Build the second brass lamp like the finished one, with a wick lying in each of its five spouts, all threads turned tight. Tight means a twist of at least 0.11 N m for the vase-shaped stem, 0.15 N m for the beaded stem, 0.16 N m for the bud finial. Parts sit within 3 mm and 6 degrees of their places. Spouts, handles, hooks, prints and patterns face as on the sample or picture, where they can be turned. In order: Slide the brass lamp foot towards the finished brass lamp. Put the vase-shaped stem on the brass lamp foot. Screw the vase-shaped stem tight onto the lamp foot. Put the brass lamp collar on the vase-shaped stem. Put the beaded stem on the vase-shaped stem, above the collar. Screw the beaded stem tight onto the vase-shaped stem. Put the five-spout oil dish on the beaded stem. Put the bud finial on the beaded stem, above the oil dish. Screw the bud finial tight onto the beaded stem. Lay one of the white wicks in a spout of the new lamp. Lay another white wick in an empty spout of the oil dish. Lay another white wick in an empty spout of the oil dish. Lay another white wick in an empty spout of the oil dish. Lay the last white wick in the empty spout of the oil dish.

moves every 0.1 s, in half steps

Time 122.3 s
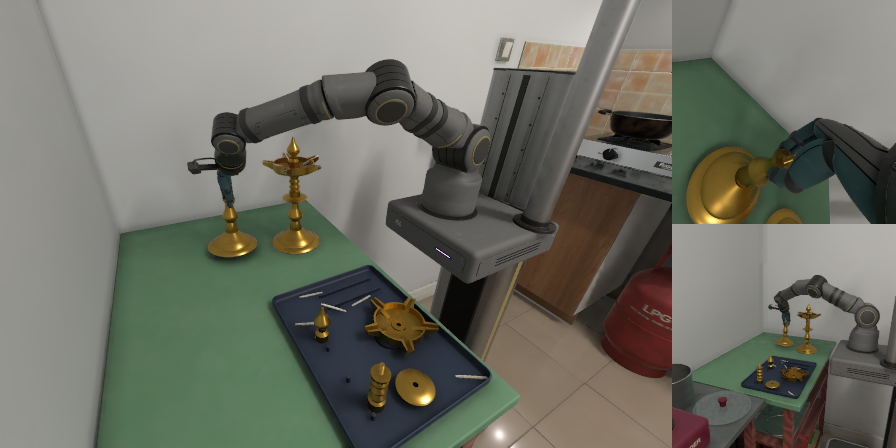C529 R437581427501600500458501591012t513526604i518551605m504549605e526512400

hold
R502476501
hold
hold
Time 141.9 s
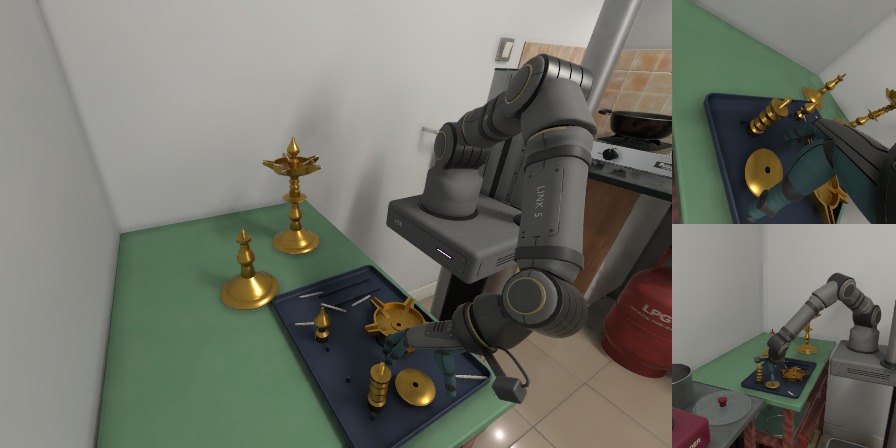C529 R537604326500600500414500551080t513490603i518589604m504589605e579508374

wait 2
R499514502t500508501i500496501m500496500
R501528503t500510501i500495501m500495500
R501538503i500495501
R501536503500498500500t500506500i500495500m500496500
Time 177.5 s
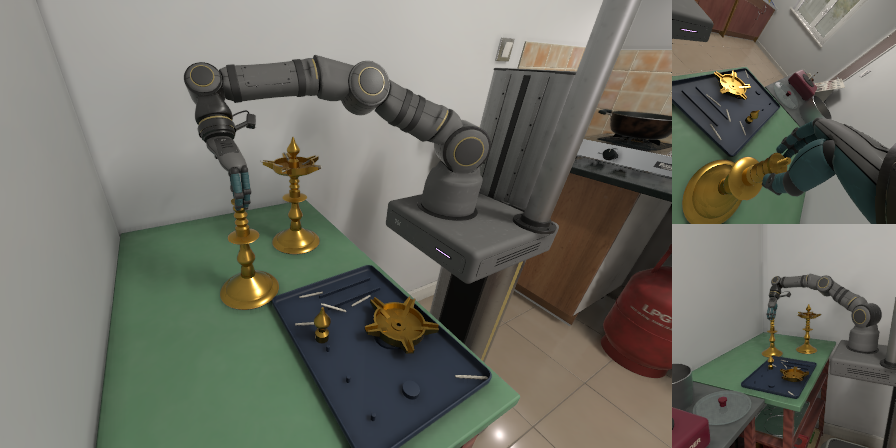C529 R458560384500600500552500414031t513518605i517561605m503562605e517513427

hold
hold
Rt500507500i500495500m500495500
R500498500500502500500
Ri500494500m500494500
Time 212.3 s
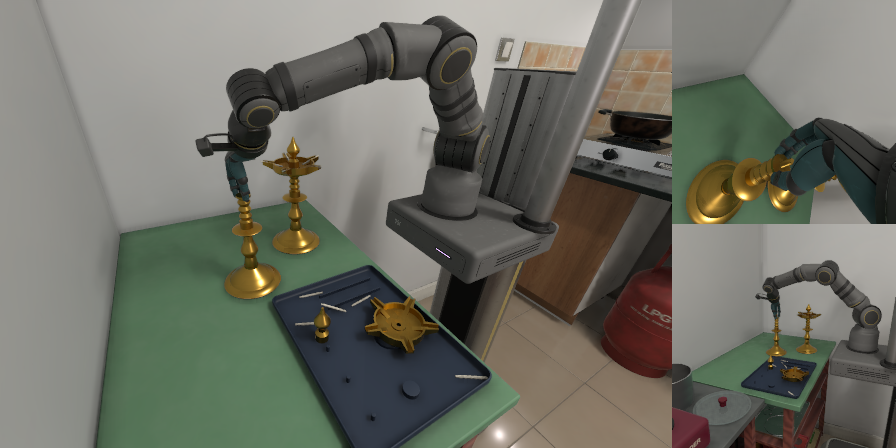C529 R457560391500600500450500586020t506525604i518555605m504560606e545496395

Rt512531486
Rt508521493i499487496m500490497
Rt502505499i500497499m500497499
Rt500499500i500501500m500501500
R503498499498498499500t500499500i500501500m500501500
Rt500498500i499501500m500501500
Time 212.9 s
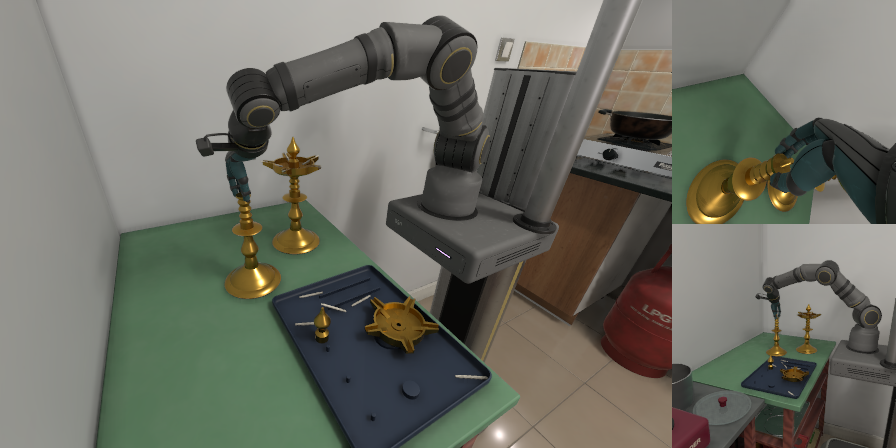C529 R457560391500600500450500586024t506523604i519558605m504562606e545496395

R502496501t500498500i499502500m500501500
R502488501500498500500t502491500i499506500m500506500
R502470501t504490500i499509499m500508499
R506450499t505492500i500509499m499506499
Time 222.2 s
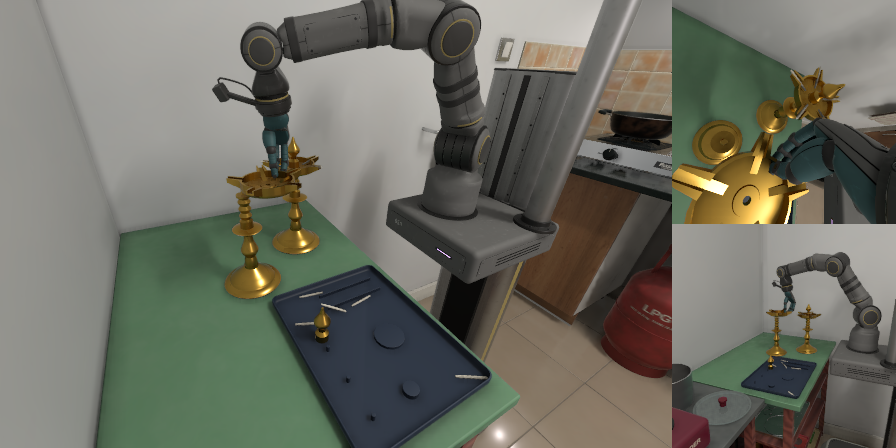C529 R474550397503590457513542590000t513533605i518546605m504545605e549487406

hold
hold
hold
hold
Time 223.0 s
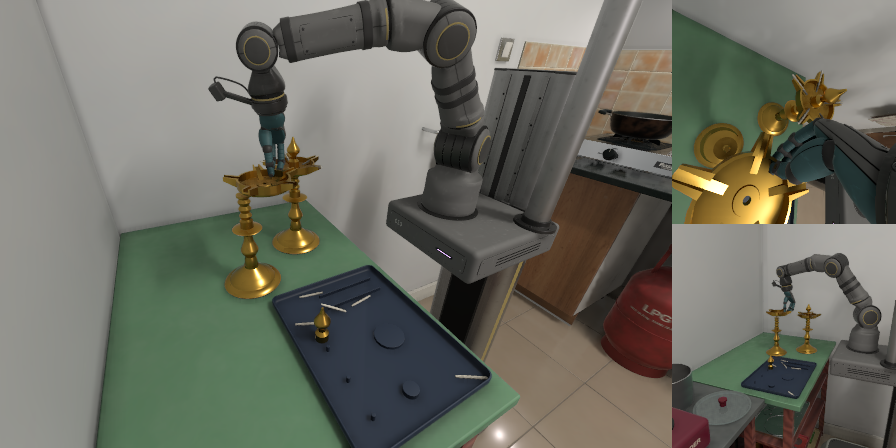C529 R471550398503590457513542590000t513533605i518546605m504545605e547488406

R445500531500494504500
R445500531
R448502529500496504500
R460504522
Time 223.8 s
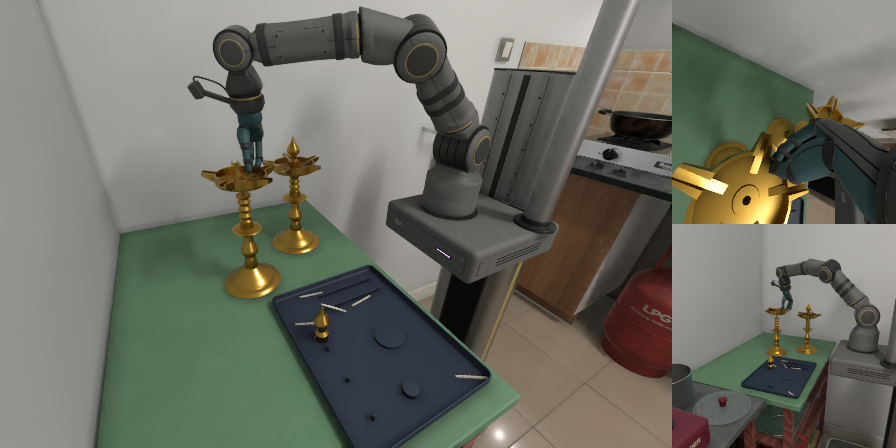C529 R459551405502590457508543590000t513533605i518546605m504545605e537494407

hold
hold
R499500502
R499502502498498499500
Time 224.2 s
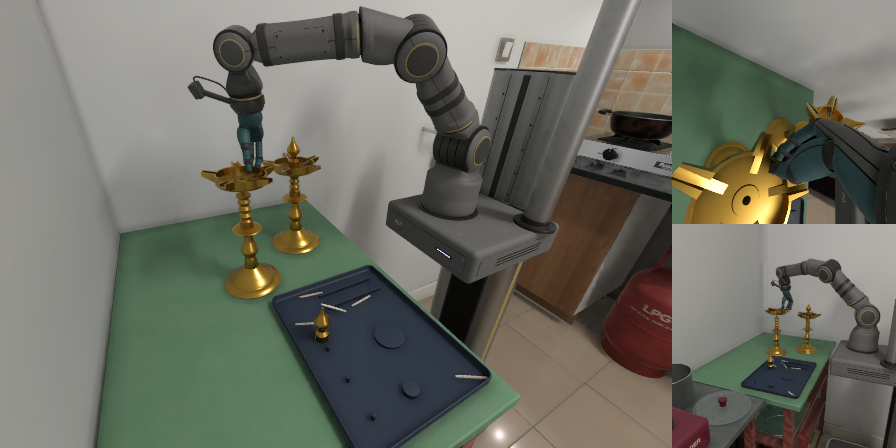C529 R459551405502590457508543590000t513533605i518546605m504545605e537494406

R499506502
R500510500
R500514500
R500514500
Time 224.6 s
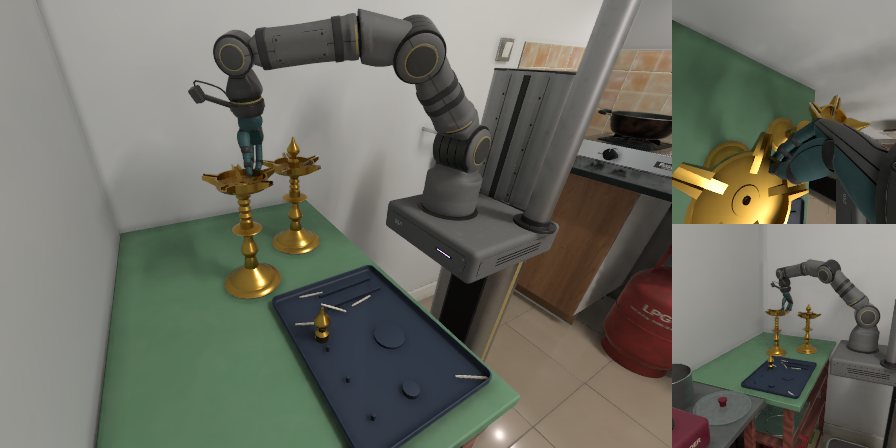C529 R459553405502590456508543590000t513533605i518546605m504545605e537495406

hold
hold
hold
hold
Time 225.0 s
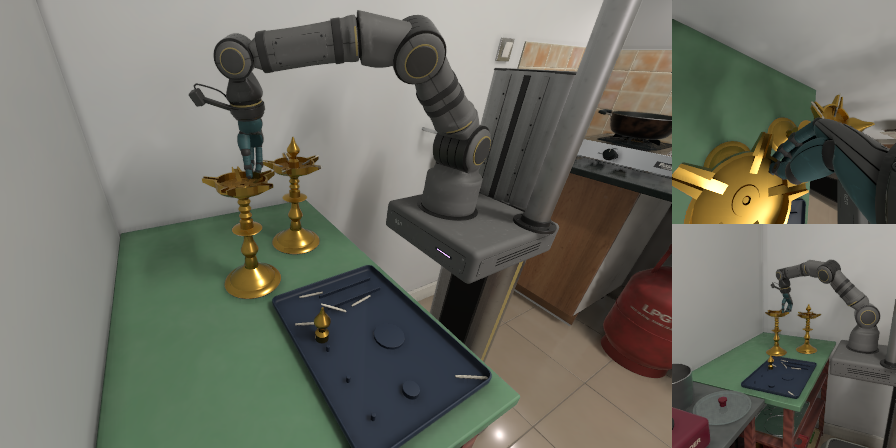C529 R459554405502590456508543590000t513533605i518546605m504545605e537495406

R500506500
R499512502
R499516502
R499516502
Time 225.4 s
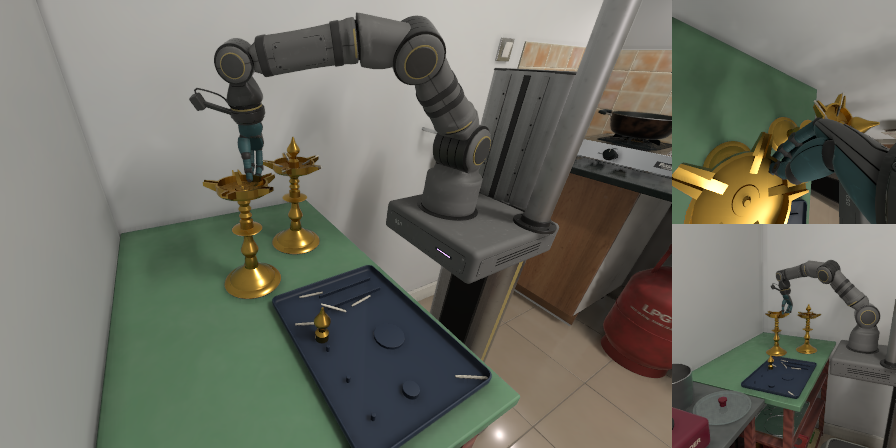C529 R459556405503590456508543590000t513533605i518546605m504545605e536495406

hold
hold
hold
hold
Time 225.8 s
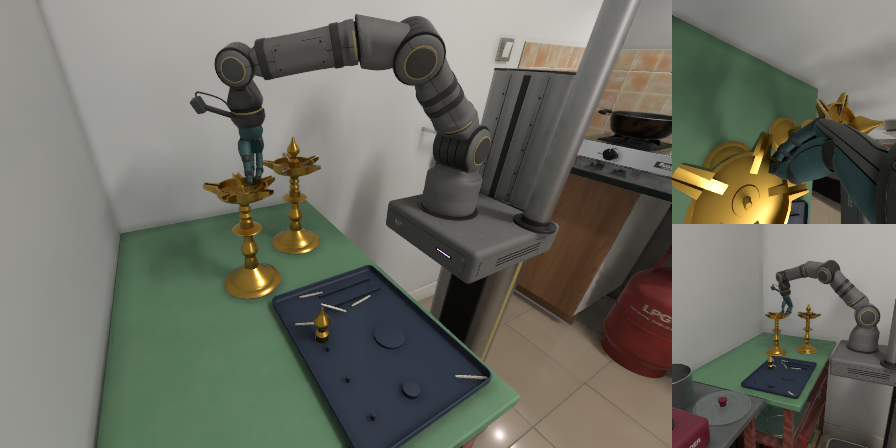C529 R459557405502590456508543590000t513533605i518546605m504545605e536495406

Rt500505498i500497499m500498499
Rt500501500i500499500m500499500
R500498500497500501500t500499500i500501500m500501500
Rt500499500i500502500m500502500
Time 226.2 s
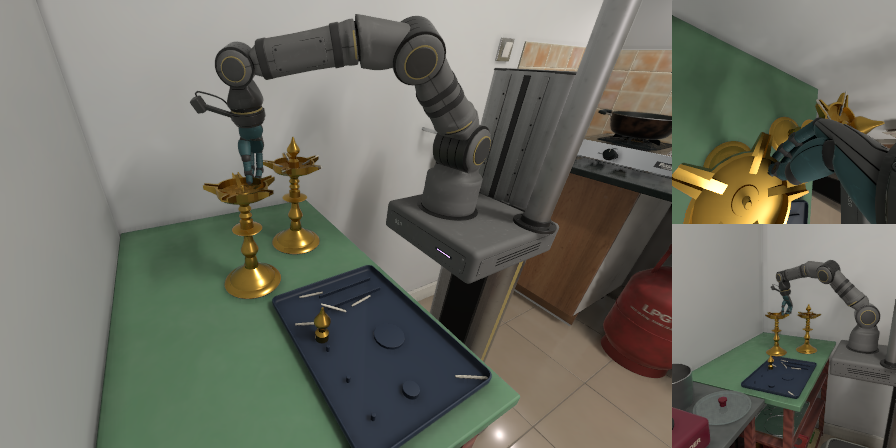C529 R459557405502590456508544590003t513531605i518547605m504546605e536495406

R499496502t500498500i500503500m500503500
R501490503t500498500i500503500m500503500
R501468503t500491499i500509500m500509500
R506450499t500487499i500513500m500514500
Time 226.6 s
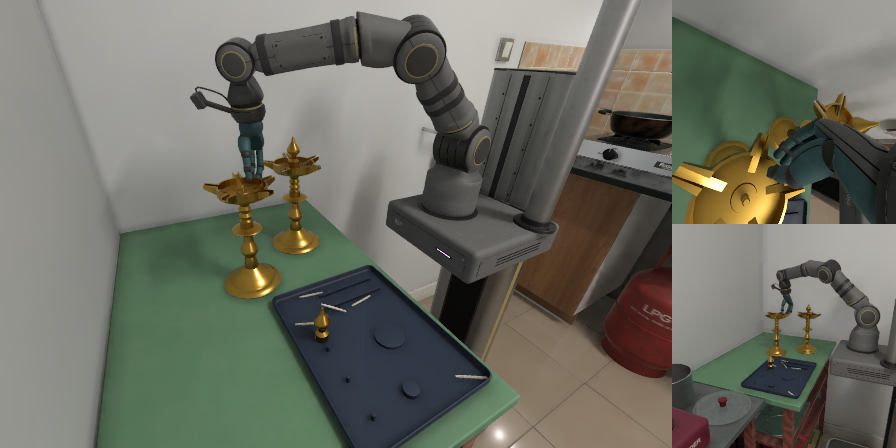C529 R459554405502589455508544589014t513526605i518553605m504553605e537495406

R527448487512500500500t500483499i500517500m500517500
R554460471525500502500t499482500i500518500m500518500
R576482456539500501500t499486500
R582500446544500502500
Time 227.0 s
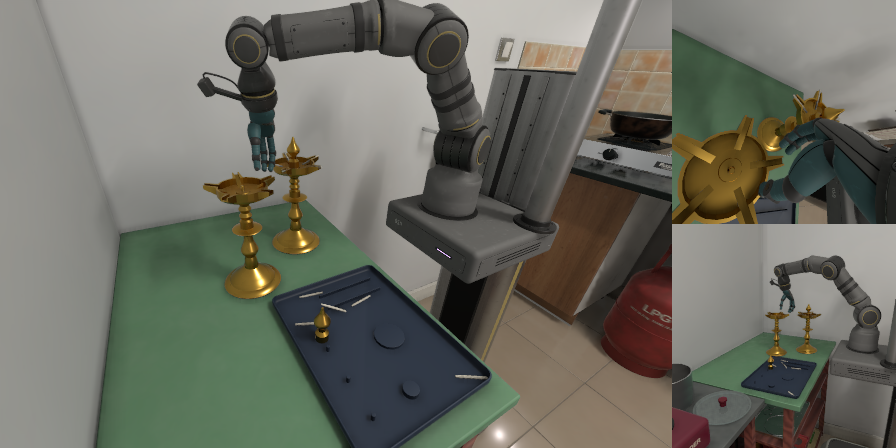C529 R468548400501595469507531595052t512507604i518573605m504572605e544491404

R581516440547500501500t500496500
R580526435547498501500
R576534430541490502500
R574540424532478502500
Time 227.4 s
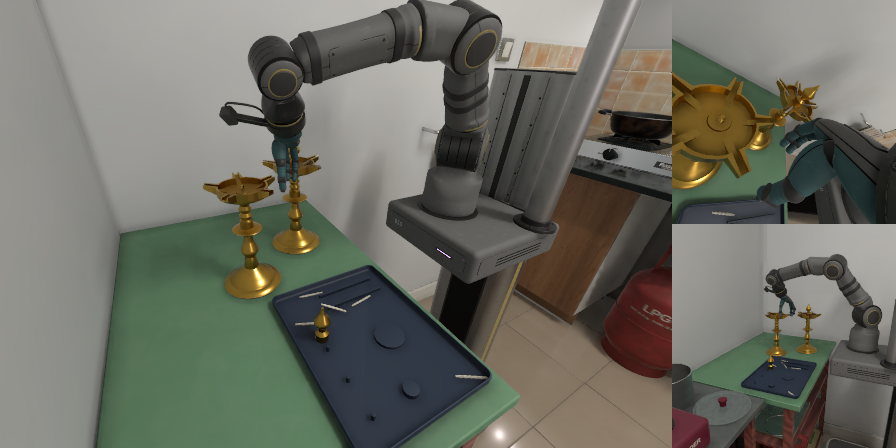C529 R481553390500600495504505600056t512504604i518574605m504573605e553490396

R570546419518464502500
R566550419507456500500
R556554420501454498500
R546556420500452500500
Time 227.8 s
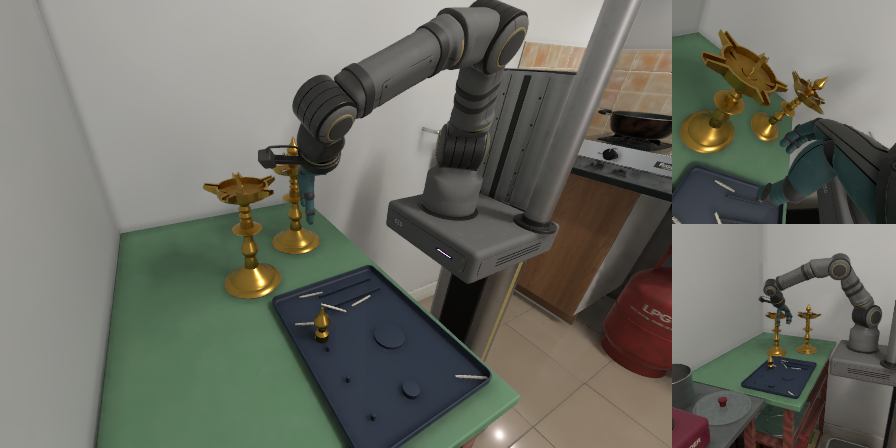C529 R492562376500600500480500598056t512504604i518574605m504573605e561489393

R539560420500452500500
R533562422498452499500
R527568425498452499500
R518572426498452499500
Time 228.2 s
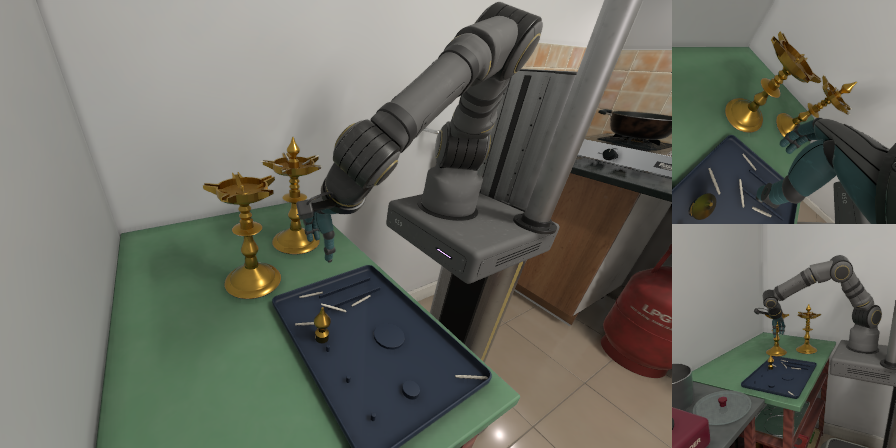C529 R498573363500600500453500588056t512504604i518574605m504573605e565491389

R513582432500454500500
R508590439500456500500
R506588454498462499500
R500576469498470499500
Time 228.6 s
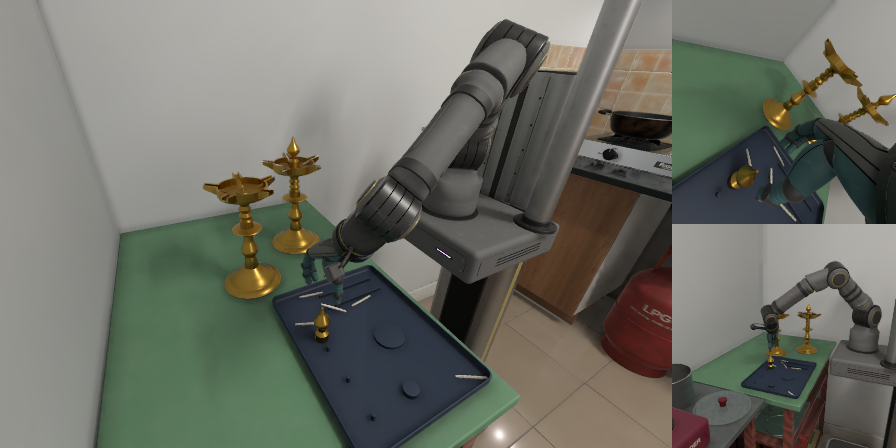C529 R500586353500600501434500575056t512504604i518574605m504573605e566497382

R499548487498482499500
hold
R499506502
hold
hold
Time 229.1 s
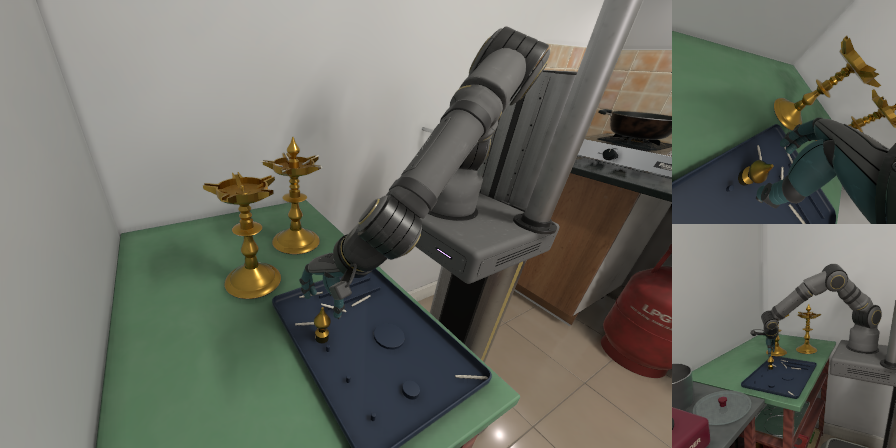C529 R500592352501600500428500570056t512504604i518574605m504573605e566500380

hold
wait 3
R497514501499500502500t500506500i500494500m499495500
R497530501
R496544500i500494500m500495500
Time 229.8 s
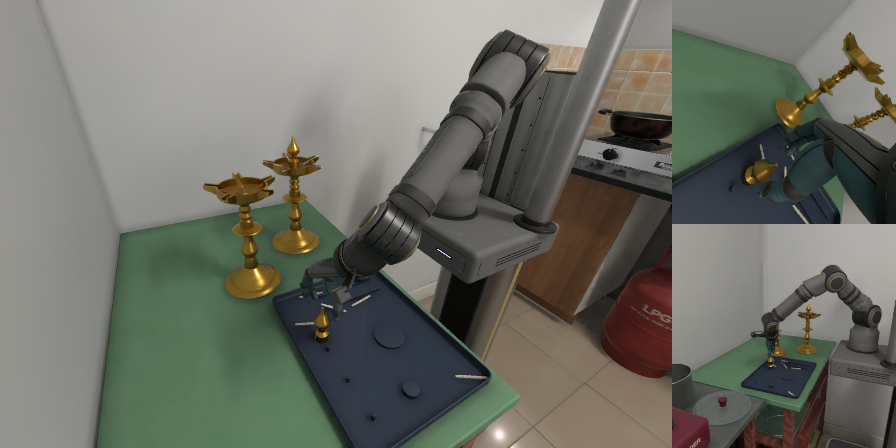C529 R499595351500600500428500570047t512509604i518569605m503569605e565501380

R497544501t500505500i500495500m500495500
R497540501t500505500i500495500m500495500
R499534502i500495500m500495500
Rt500504500i500495500m500496500
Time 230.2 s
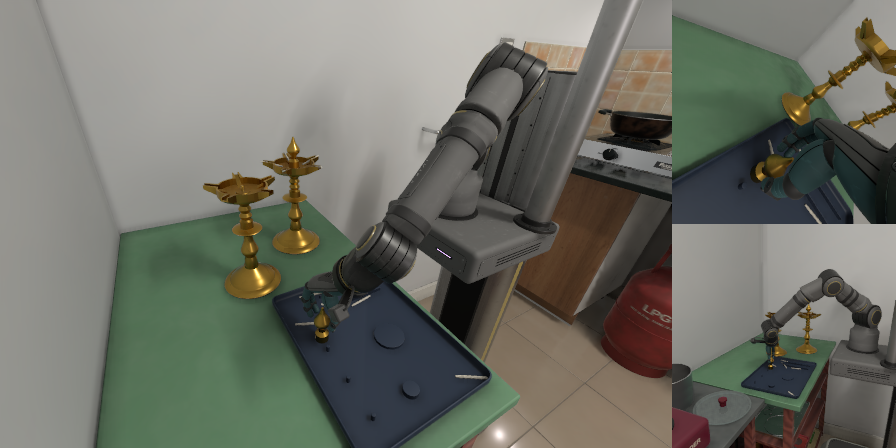C529 R499602351500600500428500570037t513514604i518563605m503563605e565505377

R499510502t500504500i500495500m500496500
Rt500504500i500496500m500496500
Rt500504500i500496500m500496500
Rt500504500i500496500m500496500
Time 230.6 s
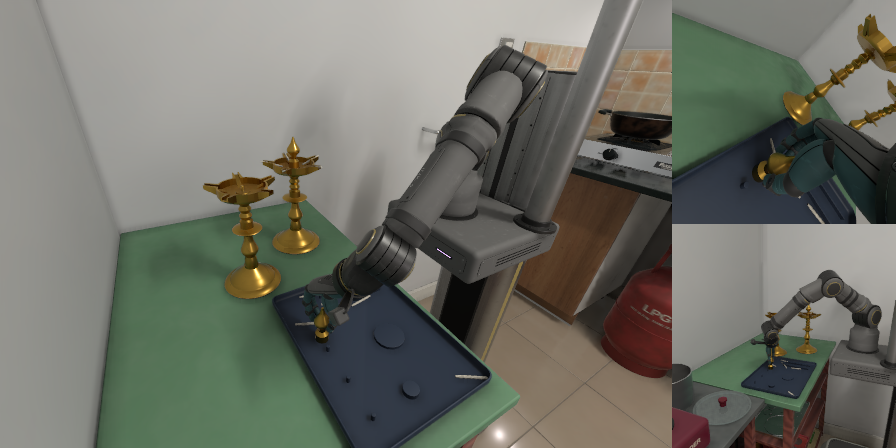C529 R499603351500600500428500570027t513518604i518558605m503559605e564506376

Rt500504500i500495500m500496500
Rt500499500i500501500m500496500
Rt500504499i500498499m500499500
R497494501t501511497i500494498m500499499
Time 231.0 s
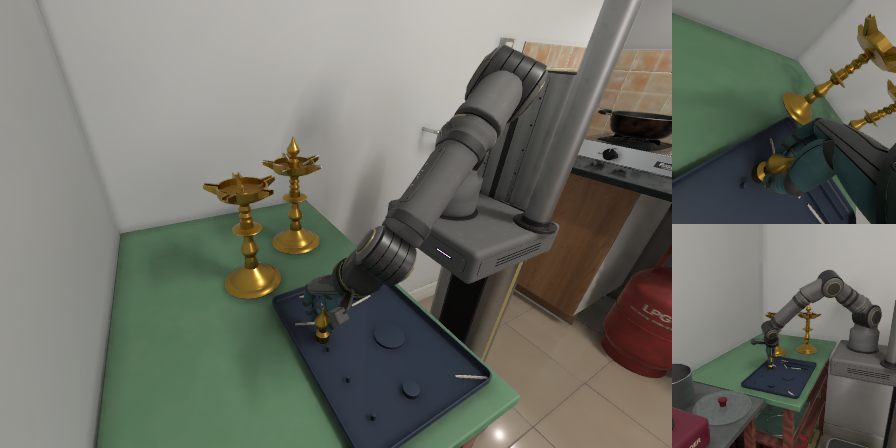C529 R499603351500600500428500570026t513518604i518557605m503557605e564506376

R497488501t501517496i499490498m500497499
R497480501t501517496i499490497m500496498
R499474502i499489497m500494498
R499466502
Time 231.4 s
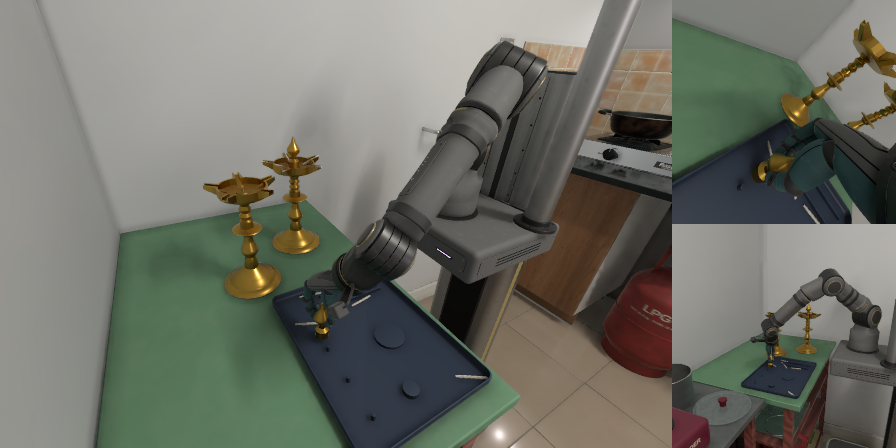C529 R499600351500600500428500570023t513521604i518556605m503557605e565504377

R499462502
R499468502
hold
hold
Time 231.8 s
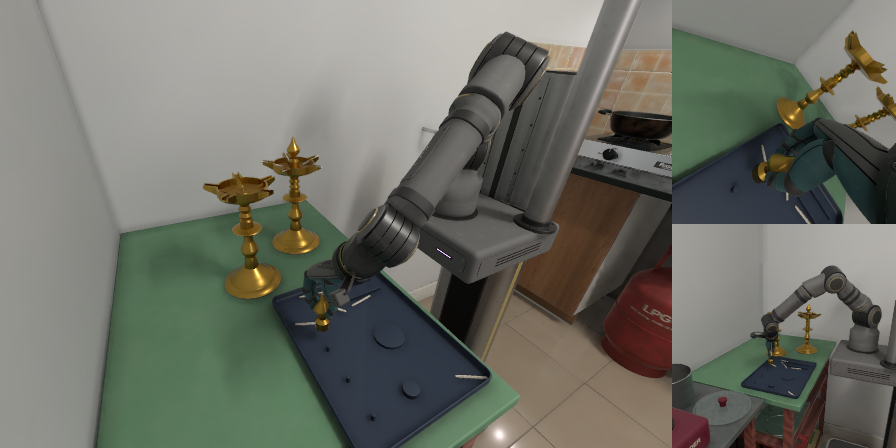C529 R499595351500600500428500570023t513521604i518556605m503557605e565502379

hold
hold
R498474503
R497446505
R492410509
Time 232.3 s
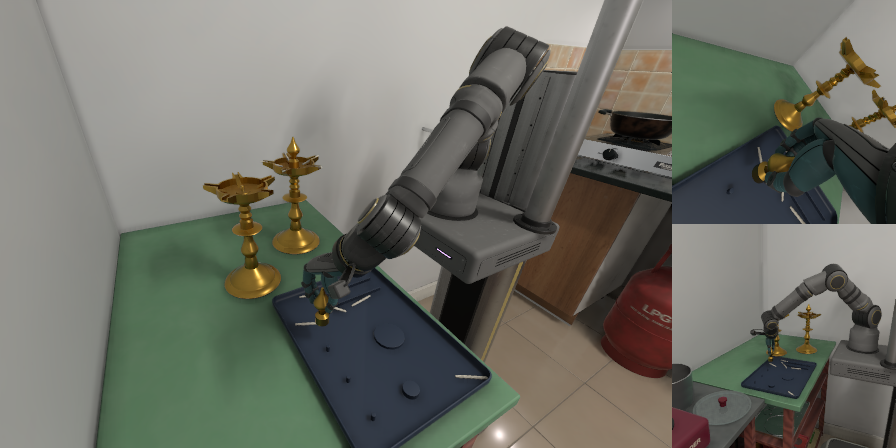C529 R499590352500600500428500570023t513521604i518556605m503557605e566500380

R489392514
R480380520
R474378526
R466380535
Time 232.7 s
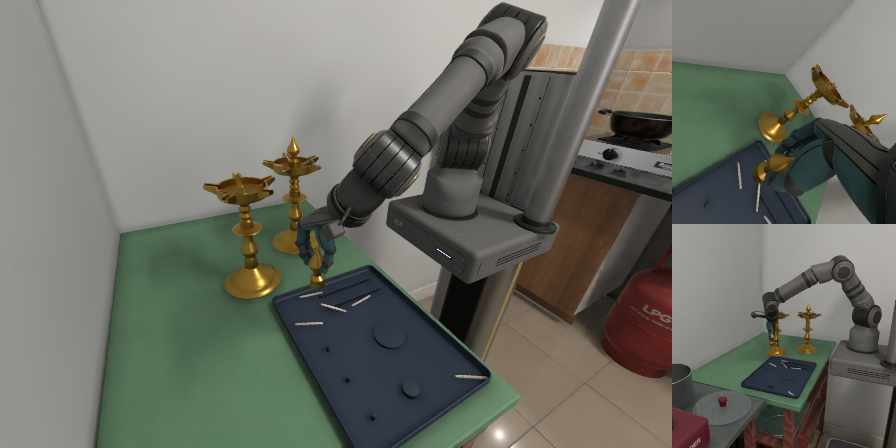C529 R496570355500600500428500570023t513521604i518556605m503557605e567492388

R459384542502500501500
R452392550
R444396554
R437406562
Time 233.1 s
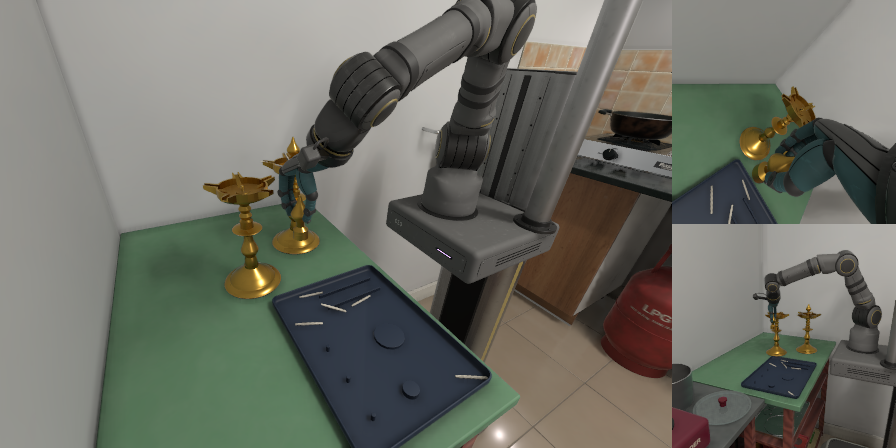C529 R488552363499600500428500570023t513521604i518556605m503557605e566486397

R431412567
R425424573
R420432577
R415444581
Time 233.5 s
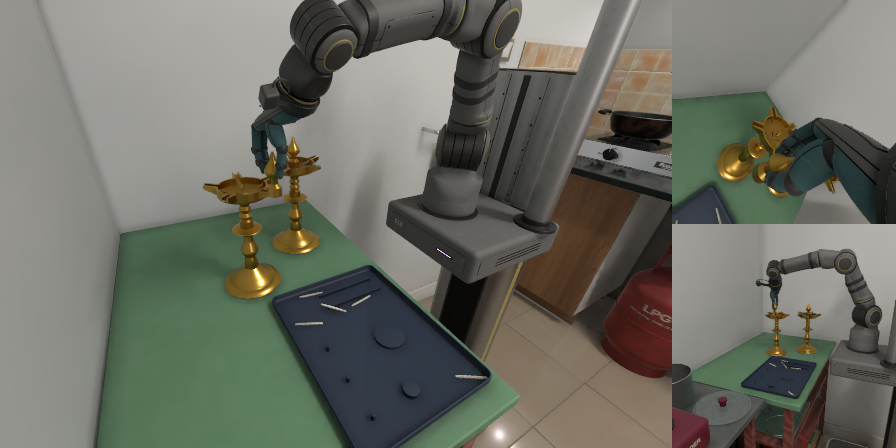C529 R475539375500600500428500570023t513521604i518556605m503557605e562484401

R414458583
R413480584502500501500
R418502580
R436526563
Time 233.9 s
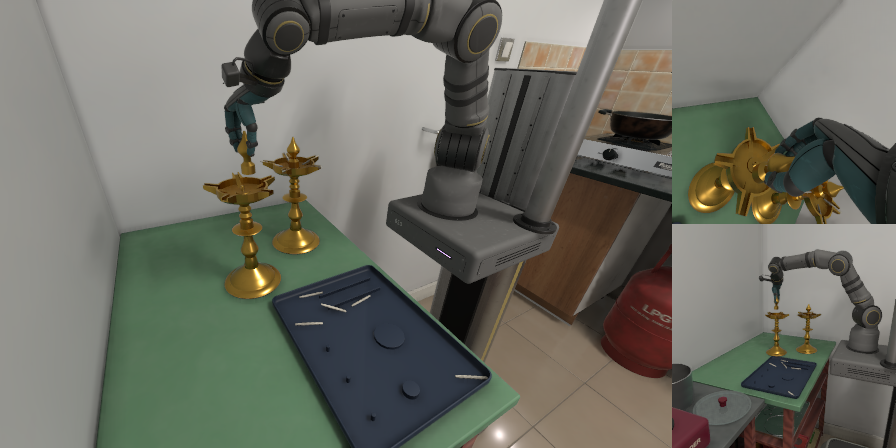C529 R462536387500600501428499570023t513521604i518556605m503557605e555486403

R457540541
R480534520
hold
hold
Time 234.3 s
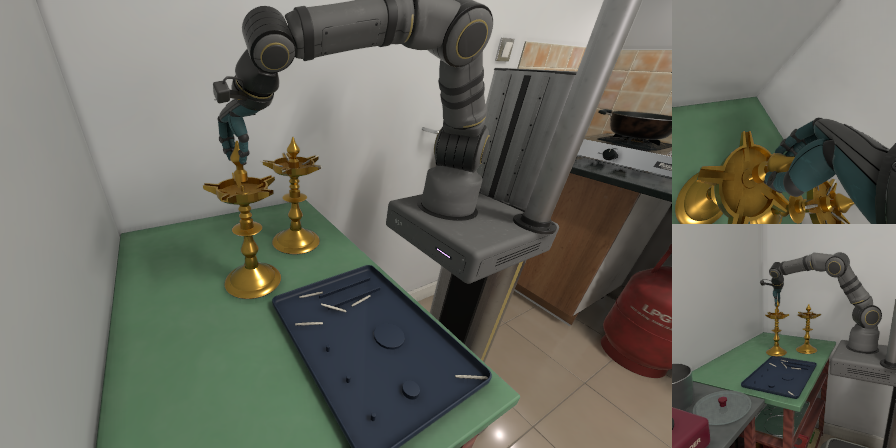C529 R457541393499600501428499570023t513521604i518556605m503557605e552487402

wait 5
R499500502
hold
hold
hold
R500504500
R501510498
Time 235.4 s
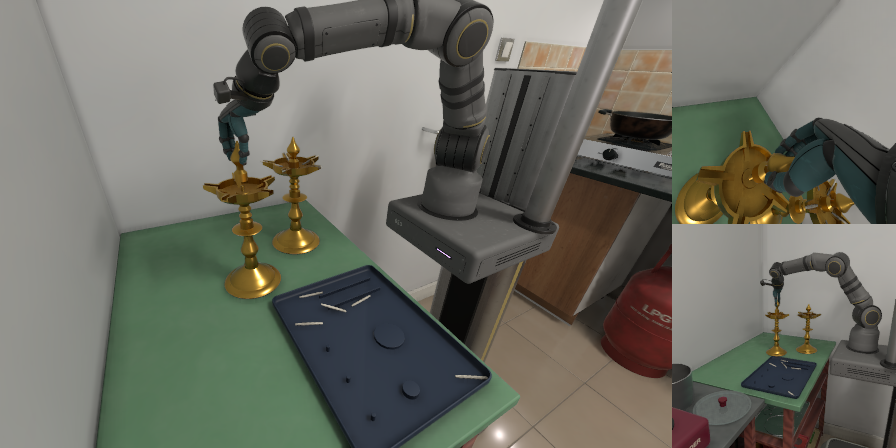C529 R457541393499600501428499570023t513521604i518556605m503557605e552487402

R501510498
hold
hold
hold
R500506500497500501500
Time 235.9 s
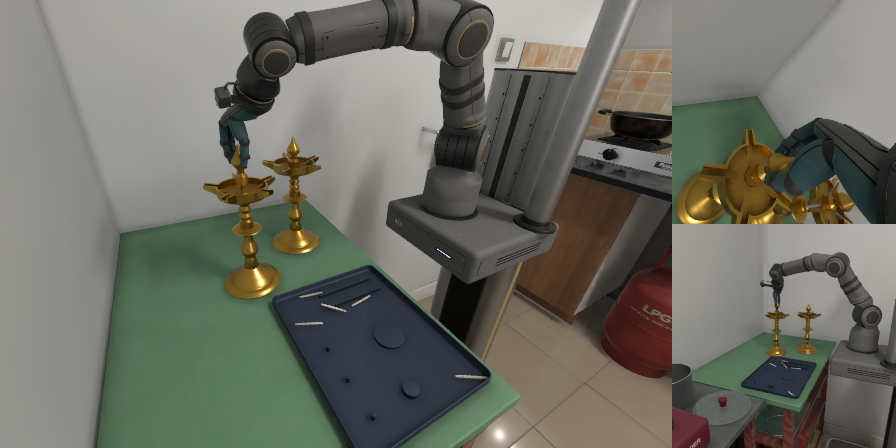C529 R457543392499600501428499570023t513521604i518556605m503557605e552487402

R500514500
R500520500
R500518500
R500512500
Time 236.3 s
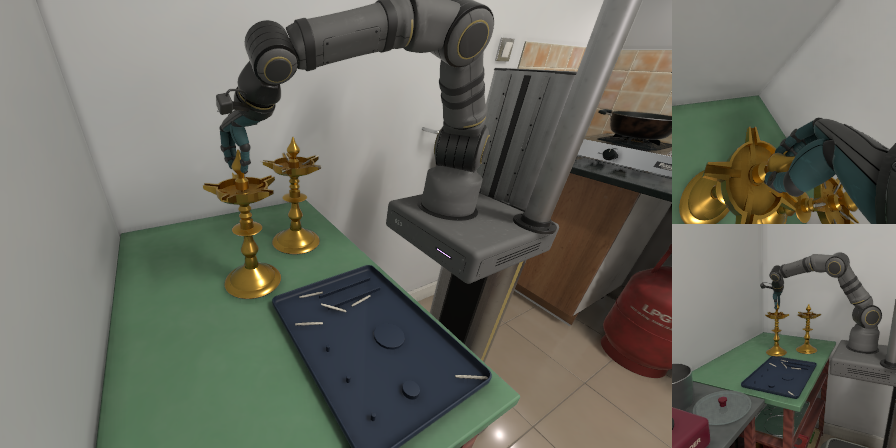C529 R457546392499600500428499570023t512521604i518556605m503557605e552488402

hold
hold
R500502500498528499500t500514496m501494498
R500502500499556497500
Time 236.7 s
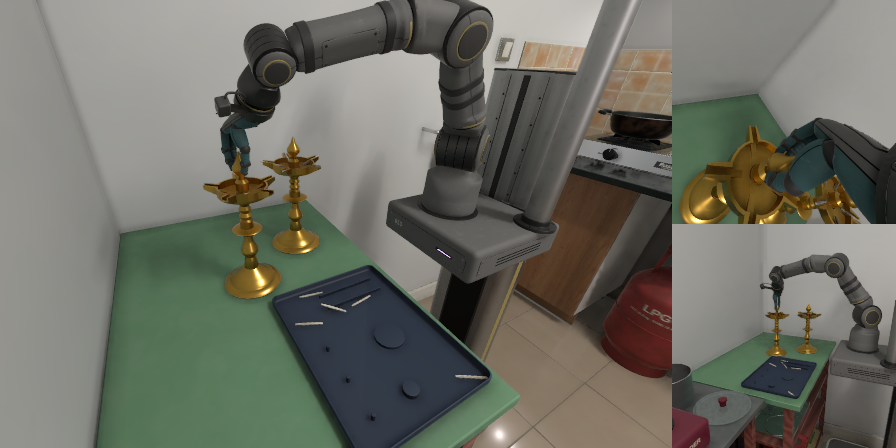C529 R457546392499600499433500575023t512521604i518556605m503557605e551488401

R501502503499588497500t500512497i500491497m501495498
R501502503499602497500
R501500503498604499500i500492498
R501500503498592499500i499492498
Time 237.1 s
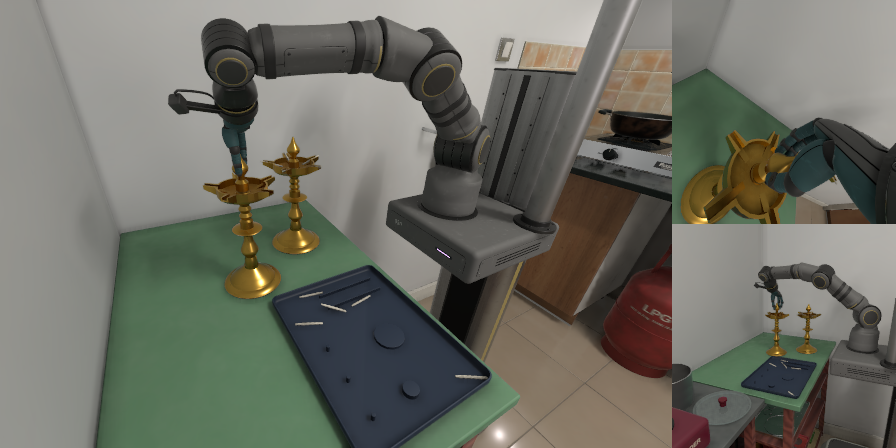C529 R457546392500600500478500597023t512521604i518556605m504557605e540500394

R501500503498560499500
Rt502511498
hold
hold
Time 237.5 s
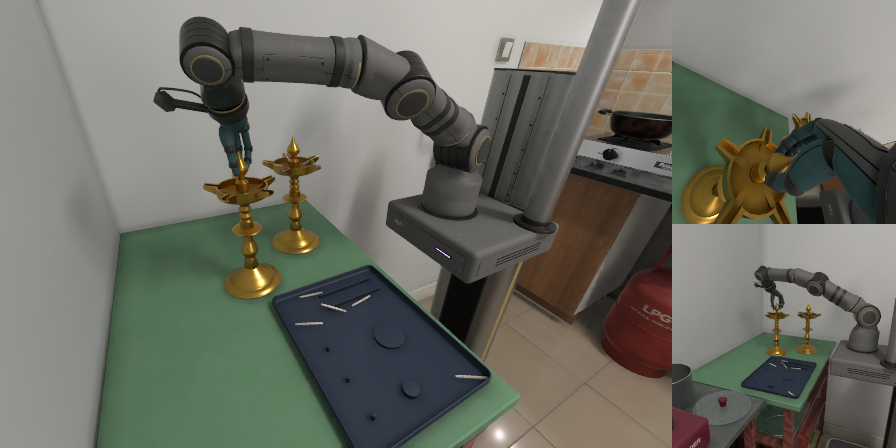C529 R457546393500600499504501600023t512520604i518556605m504557605e531509395

R500500500501500498500
hold
hold
R502500501
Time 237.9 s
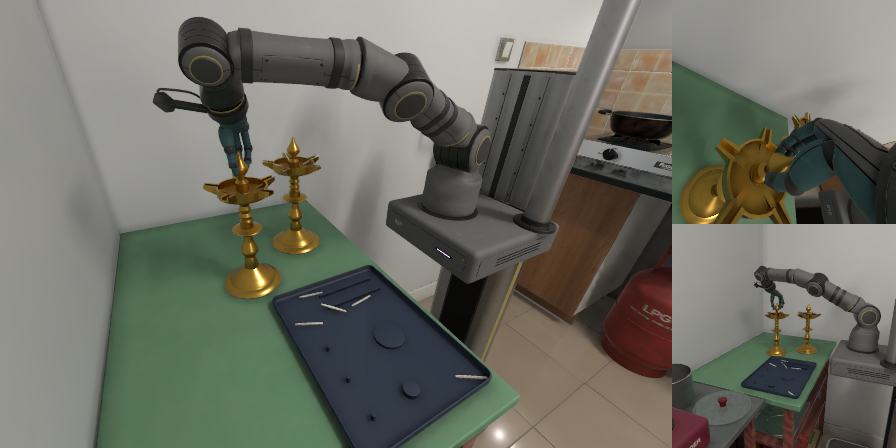C529 R457546393500600500504500600023t512520604i518556605m504557605e531509395

hold
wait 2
Rt501509498i500494499m500497499
R500500500500494500500t500503500i500498500m500499500
R500500500499468502500t500499500i500501500m500501500
